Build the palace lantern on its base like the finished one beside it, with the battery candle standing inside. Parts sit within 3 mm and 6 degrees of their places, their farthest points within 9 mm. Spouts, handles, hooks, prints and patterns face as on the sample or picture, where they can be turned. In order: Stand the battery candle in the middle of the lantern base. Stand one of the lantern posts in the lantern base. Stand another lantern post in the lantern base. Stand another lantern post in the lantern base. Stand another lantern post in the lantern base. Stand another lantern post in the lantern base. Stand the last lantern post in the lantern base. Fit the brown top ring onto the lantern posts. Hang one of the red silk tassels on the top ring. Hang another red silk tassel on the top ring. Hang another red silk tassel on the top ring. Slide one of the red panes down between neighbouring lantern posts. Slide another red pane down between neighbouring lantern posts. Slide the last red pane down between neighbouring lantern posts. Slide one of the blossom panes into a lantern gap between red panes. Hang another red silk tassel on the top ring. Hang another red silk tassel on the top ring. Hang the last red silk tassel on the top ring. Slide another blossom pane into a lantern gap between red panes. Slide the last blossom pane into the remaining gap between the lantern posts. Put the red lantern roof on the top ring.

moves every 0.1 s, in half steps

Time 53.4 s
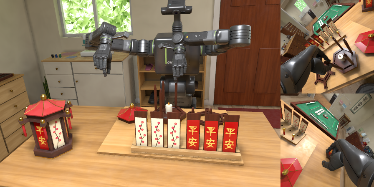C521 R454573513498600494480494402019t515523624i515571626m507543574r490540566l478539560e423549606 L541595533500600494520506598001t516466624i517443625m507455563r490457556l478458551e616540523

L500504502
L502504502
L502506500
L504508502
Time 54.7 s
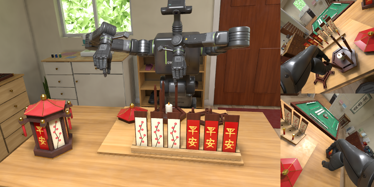C521 R454574513498600494480494402019t515523624i515571626m507543574r490540566l478539560e423549606 L541597533501600495520505598004t516467624i516442626m507455562r490457556l478458551e615542523

L502478500t500502500i500498500
L502462502t500503500i500497500
L505452512500500502500t500508500i500490500m500501504r500501502l500501503e507466512
L509454522i499490500r500502506e507452518
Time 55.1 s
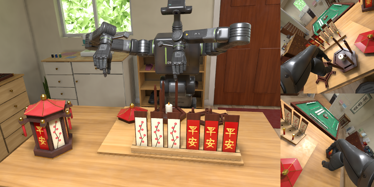C521 R454573513498600494480494402019t515523624i515571626m507543574r490540566l478539560e423549606 L542590534501600495520505598012t516473624i516435626m507456565r490458558l478459552e616538524

L510468531500500504500m500501507r500501505l501502506e505452520
L510488533498500504500m500501507e499466514
L509500524m500500506r500500502l500500503e496482508
Lt500501500r500500502l500500502
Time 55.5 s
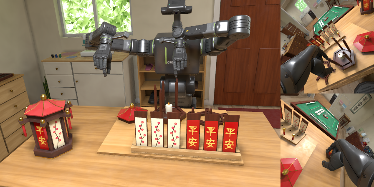C521 R454574513498600494480494402019t515523624i515571626m507543574r490540566l478539560e423549606 L543588539499600494520506598017t515476624i515430626m507457573r490459563l478460558e617531527

L502500502m499499502r500500502
Lr500500502
Lm500500501l501500501
L506502500
L510508501r500501501
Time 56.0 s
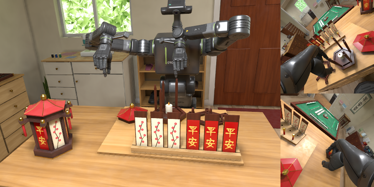C521 R454573513498600494480494402019t515523624i515571626m507543574r490540566l478539560e423549606 L543588539499600494520506598018t515476624i515430626m506457574r490459565l479461559e617531527

L508514500
L504518502r500501501
L500526502502500500500
L498530502
